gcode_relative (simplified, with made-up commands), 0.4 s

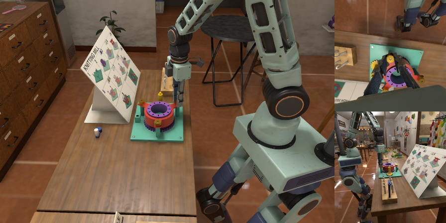R 236 -319 957, -1 0 -100, -6 100 0, 23. Base. Camera 532 463 1573, -24 -74 -63, -95 30 0

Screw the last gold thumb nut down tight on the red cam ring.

G91 G1 X-0.8 Y0.3 Z0.3 A-0.1 B0.1 C-0.2 S37.7
